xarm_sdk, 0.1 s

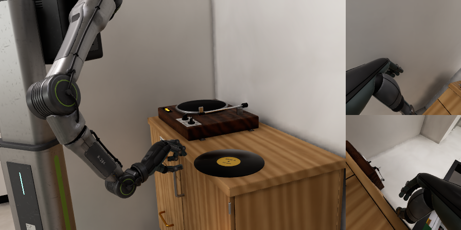R 67 -495 37, 74 -50 -45, 52 1 85, 28, tips 18 33 148, 28 79 150, 7 79 149, -12 48 78, -25 47 71. L 336 285 39, 55 -65 -53, -79 -61 -8, 114, tips 18 13 147, 25 -124 148, 5 -124 149, -15 -125 145, -33 -123 122. Camera -933 -983 499, 86 43 -26, 43 -90 -7
right.set_servo_cartesian([67.1, -494.9, 36.8, 117.7, 15.7, 64.3])
right.set_gripper_position(208)
right.move_thumb(18.1, 33.0, 147.8)
right.move_index(27.8, 78.9, 149.6)
right.move_middle(7.5, 78.7, 149.0)
right.move_ring(-11.6, 48.3, 78.4)
right.move_little(-25.1, 46.8, 70.8)
left.set_servo_cartesian([336.3, 285.1, 39.1, -171.7, -57.9, -59.2])
left.set_gripper_position(850)
left.move_thumb(17.9, 12.6, 147.0)
left.move_index(25.1, -124.1, 148.4)
left.move_middle(4.7, -124.5, 149.1)
left.move_ring(-14.9, -125.2, 144.7)
left.move_little(-33.4, -123.0, 122.4)

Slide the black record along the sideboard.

right.set_servo_cartesian([66.9, -492.3, 26.8, 111.2, 11.5, 52.4])
right.set_gripper_position(209)
right.move_thumb(18.2, 33.0, 147.9)
right.move_index(27.8, 79.0, 149.6)
right.move_middle(7.5, 78.8, 149.0)
right.move_ring(-11.7, 48.3, 78.4)
right.move_little(-25.2, 46.5, 71.2)
left.set_servo_cartesian([336.3, 285.1, 39.0, -171.8, -57.9, -59.2])
